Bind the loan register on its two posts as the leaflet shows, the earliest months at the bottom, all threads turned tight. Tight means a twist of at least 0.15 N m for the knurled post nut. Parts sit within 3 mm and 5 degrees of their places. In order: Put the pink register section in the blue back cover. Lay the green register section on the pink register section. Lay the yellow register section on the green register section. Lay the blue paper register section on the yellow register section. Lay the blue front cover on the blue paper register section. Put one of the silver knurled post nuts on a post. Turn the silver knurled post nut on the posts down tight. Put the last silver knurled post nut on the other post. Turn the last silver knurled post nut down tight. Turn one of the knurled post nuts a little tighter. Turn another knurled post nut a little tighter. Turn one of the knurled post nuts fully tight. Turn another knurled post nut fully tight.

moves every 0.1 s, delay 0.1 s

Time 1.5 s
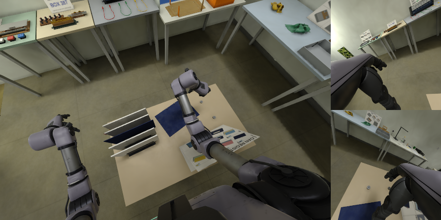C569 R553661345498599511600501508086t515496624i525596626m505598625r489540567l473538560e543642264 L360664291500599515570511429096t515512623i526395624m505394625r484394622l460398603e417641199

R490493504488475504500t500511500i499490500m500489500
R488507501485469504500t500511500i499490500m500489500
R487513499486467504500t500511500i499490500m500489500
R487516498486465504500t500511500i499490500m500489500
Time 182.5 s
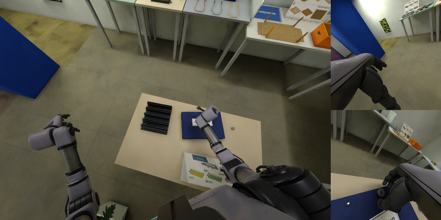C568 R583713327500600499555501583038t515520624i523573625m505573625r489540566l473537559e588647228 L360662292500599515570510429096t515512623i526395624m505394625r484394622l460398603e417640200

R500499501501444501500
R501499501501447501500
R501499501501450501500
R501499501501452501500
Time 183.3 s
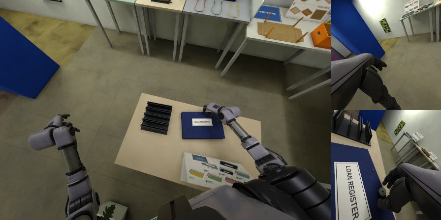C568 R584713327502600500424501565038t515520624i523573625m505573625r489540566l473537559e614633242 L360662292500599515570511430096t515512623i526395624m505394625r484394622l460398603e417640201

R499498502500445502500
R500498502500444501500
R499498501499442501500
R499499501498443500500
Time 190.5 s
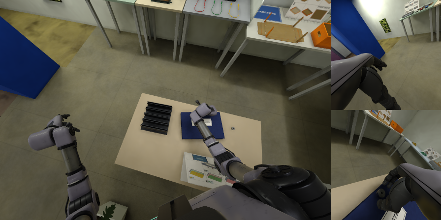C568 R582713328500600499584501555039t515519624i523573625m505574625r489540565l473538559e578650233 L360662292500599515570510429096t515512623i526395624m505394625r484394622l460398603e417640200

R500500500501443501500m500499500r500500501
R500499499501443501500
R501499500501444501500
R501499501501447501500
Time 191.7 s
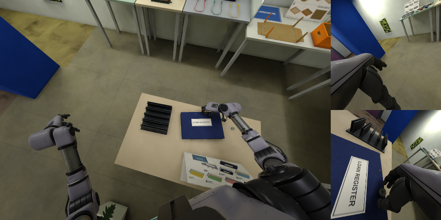C568 R582714328501600501405501532038t515520624i523573625m505573625r489540566l473538559e610633251 L360662292500599515570511430096t515512623i526395624m505394625r484394622l460398603e417640201

R499498501499443501500
R499499500499442500500
R499499500499443500500
R499499500499442499500
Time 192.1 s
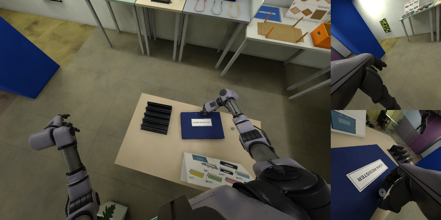C568 R582713328500600502407500463038t515520624i523573625m505573625r489540566l473538559e598634266 L360662292500599515570511430096t515512623i526395624m505394625r484394622l460398603e417640201

R499499500499445499500
R498499500499453498500
R499499499499463498500
R500499499499478498500
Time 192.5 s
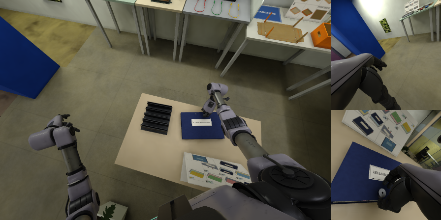C568 R582713328499600502465501406038t515520624i523573625m505573625r489540566l473538559e576633280 L360662292500599515570511430096t515512623i526395624m505394625r484394622l460398603e417640200

hold
hold
hold
hold
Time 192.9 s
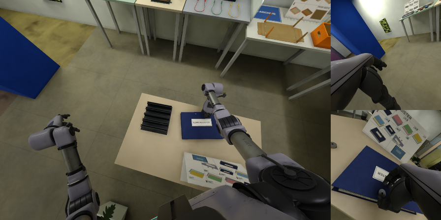C568 R582713328500600501477501403038t515520624i523573625m505573625r489540566l473538559e575633281 L360662292500599515570511430096t515512623i526395624m505394625r484394622l460398603e417640200

hold
R500506500t500502500i500497500m500497500
R499511500500501500500t500504500i500496500m500496500
R498511500i500496500m500496500
R499507500500501500500t500504500i500496500m500496500
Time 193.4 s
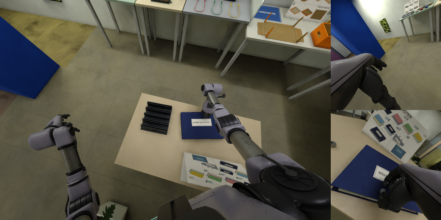C568 R582715328500600500477500403034t515522624i523571625m505571625r489540566l473538559e573632283 L360662292500599515570511430096t515512623i526395624m505394625r484394622l460398603e417640200

R500503500500502500500t500503500i500496500m500496500
Rt500503500i500496500m500496500
R500501500500501500500t500503500i500495500m500496500
R500501500500501500500t500503500i500495500m500496500
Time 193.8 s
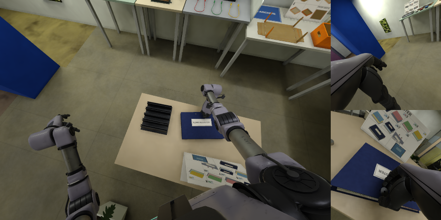C568 R582717328500600500475500403025t515526624i522567625m505565625r489540566l473538559e572630285 L360662292500599515570511430096t515512623i526395624m505394625r484394622l460398603e417640200

R500501500500503500500t500499500i500495500m500496500
R500501500501505500500i499494499m500496500
R500501500501512500500i499493499m500495500
R500501500500521500500i500496500m500500501
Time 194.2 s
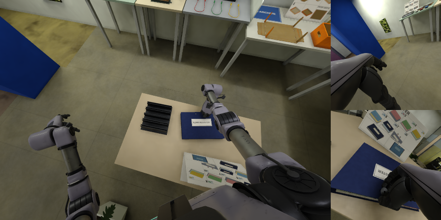C568 R582717328500600500470500405021t515526624i522563625m505561625r489540566l473538559e573631284 L360662292500599515570511430096t515512623i526395624m505394625r484394622l460398603e417640200

R500501501500535501500t500507499i500497499m500498499r500500499
R500501501501547501500t501513497i500496498m500496497r500500497l500500498
R500501501501554501500t501518495i499492497m500492496
R500501501501555501500t502515496r500500497l500500497
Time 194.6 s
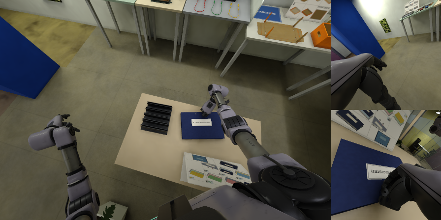C568 R582717328501600500425501434018t515528624i522561625m505561625r489540565l473538558e588634274 L360662292500599515570511430096t515512623i526395624m505394625r484394622l460398603e417640200

R500501501501556501500t502515496i499491498m500491497r500500497
R500501500501556501500i499492498l500500498
R501501500501556501500r500500497l500500498
R501501500501555501500r500500497l500500498
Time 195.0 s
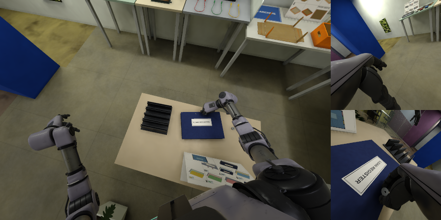C568 R582717328501600500400501496017t515529624i522561625m505561625r489540561l473538556e602635259 L360662292500599515570510429096t515512623i526395624m505394625r484394622l460398603e417640200

R501501500501554501500
R502501499501551501500i499491497r500501497l500501498
R501501499501549500500
R501501499501546500500
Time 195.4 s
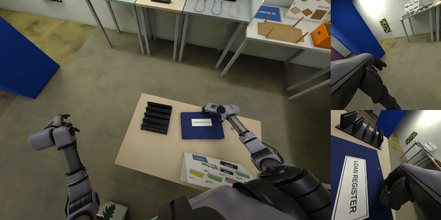C568 R582717328500600499425500567017t515529624i522561625m505561625r489540558l473538554e610636240 L360662292500599515570511430096t515512623i526395624m505394625r484394622l460398603e417640200

R501501499501546500500r500501499l500501498
R501501498501546500500
R500501498500549499500
R500501498500553499500
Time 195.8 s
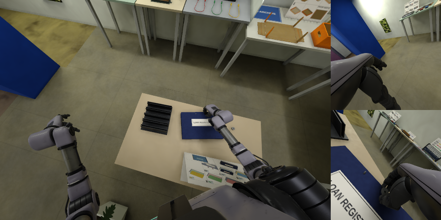C568 R582717328499600500490500600017t515529624i522561625m505561625r488542556l472539551e597644227 L360662292500599515570511430096t515512623i526395624m505394625r484394622l460398603e417640200

R500501498500554499500
R500501498500556500500
R500501498499556500500r500501499l500501500
R500501498499555500500
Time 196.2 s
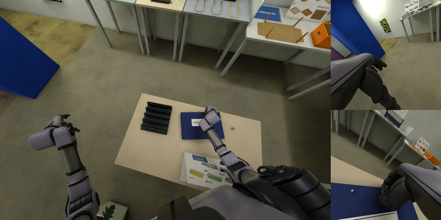C568 R582717328499600501562500578017t515529624i522561625m505561625r488542556l472539551e580649231 L360662292500599515570511430096t515512623i526395624m505394625r484394622l460398603e417640200

R499501498499556499500
R499501498499555499500
R499501498499555500500
R499501498499555501500
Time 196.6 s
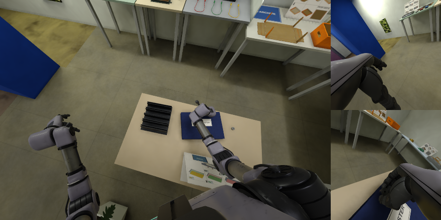C568 R582717328499600501599500512017t515529624i522561625m505561625r488543555l472540551e567649248 L360662292500599515570511430096t515512623i526395624m505394625r484394622l460398603e417640200

R498501498499556501500
R498501498498554500500
R498501499498549500500
R498501499499542501500
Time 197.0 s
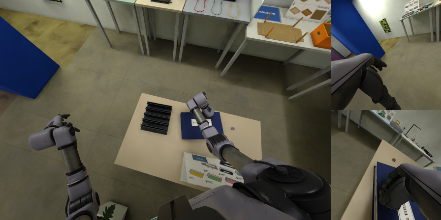C568 R582717328500600502584501446017t515529624i522561625m505560625r488543555l472540551e564644263 L360663292500599515570511430096t515512623i526395624m505394625r484394622l460398603e417640200

R499500499499534501500
R501500500499525501500
R501500501500514501500
R500500501500506500500
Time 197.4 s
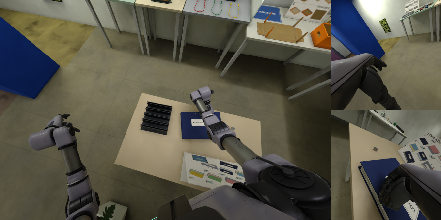C568 R582717328500600500546500411017t514529624i522560625m505561625r488543555l472540551e565637276 L360662292500599515570511430096t515512623i526395624m505394625r484394622l460398603e417640200

hold
hold
R500500500500499501500t503513497i499494498m500493497
R500499501500497501500t501505499i500498499m500498499
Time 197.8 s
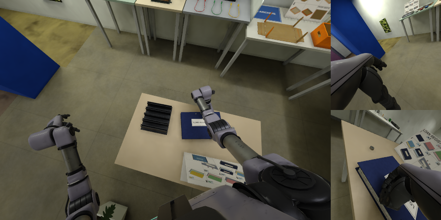C568 R582717328500600500544500410017t514528624i522560625m505561625r488543555l472540551e564637277 L360662292500599515570511430096t515512623i526395624m505394625r484394622l460398603e417640200

R500496501500493500500t500499500i500501500m500501500
R501492501501488500500
R501490500501484500500
R500491500500479500500t500499500i500501500m500500499
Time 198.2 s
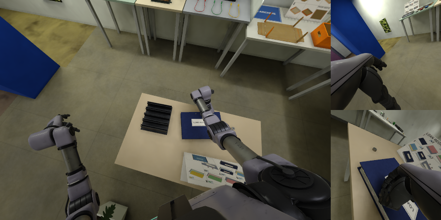C568 R583715328499600501555501416020t515527624i522562625m505563626r488543555l472540551e565640272 L360662292500599515570511430096t515512623i526395624m505394625r484394622l460398603e417640200

R499495500500465499500t500497500i500504500m500503500r500500501l500500501
R499498500500452499500t500494500i501508500m500509500r500499505l500499504
R500501498500445499500t500492500i501510500m500511500r500499506l501498505
R500501499501443500500t500495500r500499505l501498506
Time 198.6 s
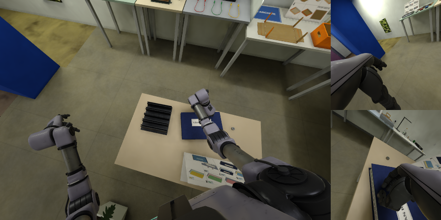C568 R582713328499600500590500457029t514524624i522567625m505567625r488542558l472540553e566647257 L360662292500599515570511430096t515512623i526395624m505394625r484394622l460398603e417640200

R501500500501443500500r500499505
R500500499501443500500r500499504l500499503
R500501499501443500500r500499504
R500501499501444500500l500500501
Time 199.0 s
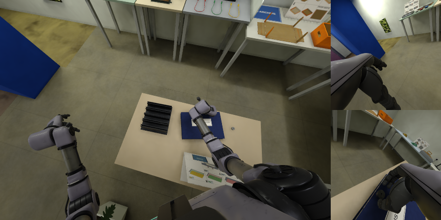C568 R582713328499600499593501537039t514520624i523573625m505574625r489541564l473538559e575650237 L360662292500599515570510429096t515512623i526395624m505394625r484394622l460398603e417640200

R501500500501444500500
R501500500501442500500
R501500500501443501500
R500500500501443502500
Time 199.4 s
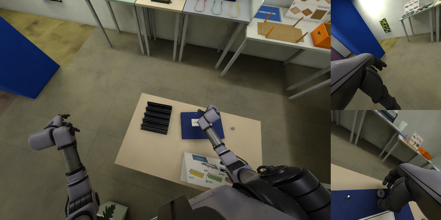C568 R583713328501600499537500593039t514520624i523573625m505574625r489540566l473538559e592646227 L360662292500599515570510429096t515512623i526395624m505394625r484394622l460398603e417640200

R500499501501447502500
R501499501501450501500
R501499501501454501500
R501500500500453501500
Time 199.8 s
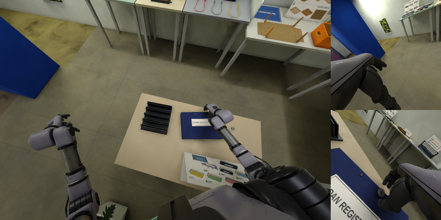C568 R583713328501600500464500593039t514520624i523573625m505574625r489540566l473538559e608638231 L360662292500599515570511430096t515512623i526395624m505394625r484394622l460398603e417640200

R501500501499454501500
R500499501499452501500
R500498501499449501500
R500498501499446501500
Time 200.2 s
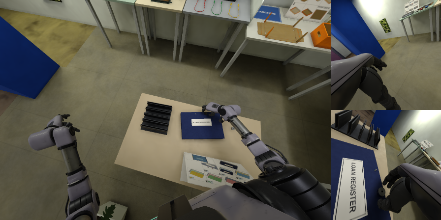C568 R583714328501600501418501557039t514520624i523573625m505574625r489540566l473538559e613633242 L360662292500599515570511430096t515512623i526395624m505394625r484394622l460398603e417640201

R500499502499443501500
R499499502499442501500
R498499500499444501500
R499499500499442500500
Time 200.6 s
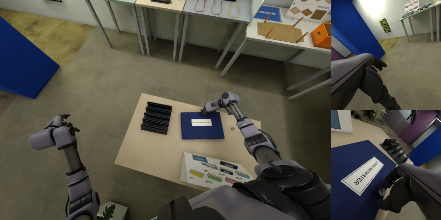C568 R583713328500600502402501482039t514520624i523573625m505574625r489540566l473538559e603634261 L360662292500599515570511430096t515512623i526395624m505394625r484394622l460398603e417640200

R499499500498443499500
R498499500498444498500
R498499499499453498500
R499499499499463499500
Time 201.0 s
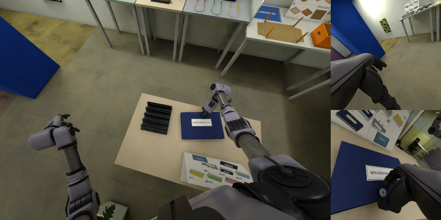C568 R583713328499600502453501412039t514520624i523573625m505574625r489540566l473538559e579633280 L360662292500599515570511430096t515512623i526395624m505394625r484394622l460398603e417640200

R500499499499478499500
hold
R500500500
hold
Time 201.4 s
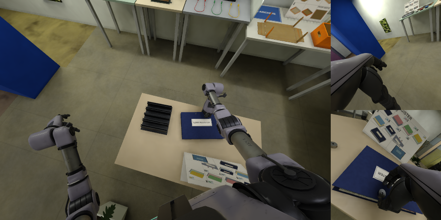C568 R583713328499600501478501402039t514520624i523573625m505574625r489540566l473538559e575633281 L360662292500599515570511430096t515512623i526395624m505394625r484394622l460398603e417640200

hold
R499506500t501501500i500499500m500499500
R499511499500501500500t501504500i500496500m500496500
R498511499500502500500
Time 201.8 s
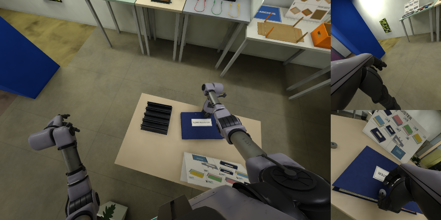C568 R583714328499600501478500403039t515520624i523573625m505574625r489540566l473538559e574632282 L360662292500599515570511430096t515512623i526395624m505394625r484394622l460398603e417640200

R498507500t500504500i500496500m500495500
R499504500500501500500t500504500i500496500m500495500
R500501500500501500500i500496500
R500501500500502500500t500503500i500495500m500495500
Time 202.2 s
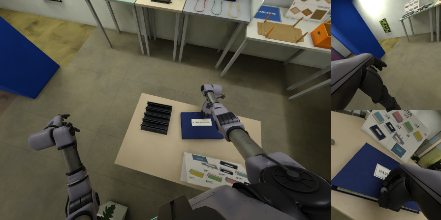C568 R582717328499600500476500403029t515524624i522569625m505568625r489540566l473538559e572630285 L360662292500599515570511430096t515512623i526395624m505394625r484394622l460398603e417640200

Rt500503500i500495500m500495500
R500501500500503500500t500504500i499495500
R500501500501505500500t500499500i499494499m500495500
R500501500501512500500i499493499m500495500
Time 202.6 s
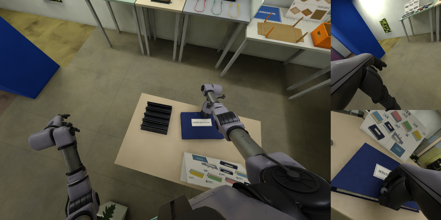C568 R582717328500600500473500404022t515527624i522566626m505562625r489540566l473538559e572630285 L360662292500599515570511430096t515512623i526395624m505394625r484394622l460398603e417640200

R500501499500521500500i500496500m500500499
R501501501500536500500t501509499i500499500m500499499
R501501501501548500500t501515497i500496499m500496498r500500497l500500498
R500501501501553501500t501519495i499493497m500491497
